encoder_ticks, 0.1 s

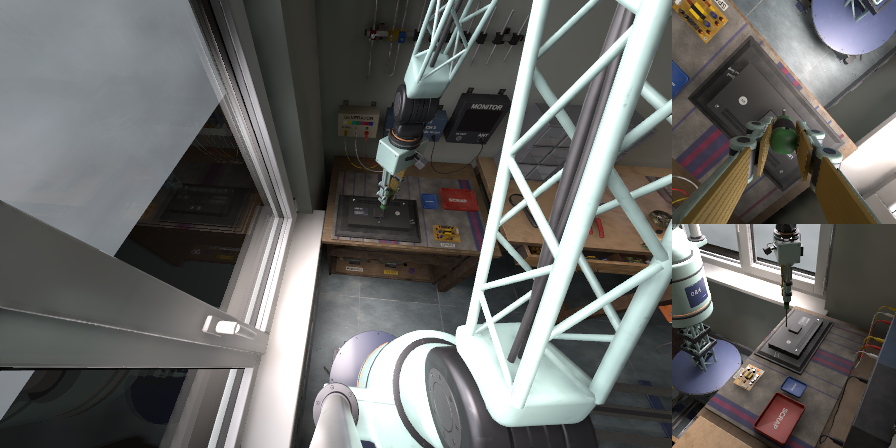R joints -8 32 130 0 18 148, 599 78 247, 0 0 -100, -65 76 0, 30. Torso joints 211. Camera 49 217 882, 54 5 -84, 9 -100 0
1959,2416,3523,2049,2252,3726,30,211

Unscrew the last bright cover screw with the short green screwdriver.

1958,2419,3524,2048,2248,3905,0,211
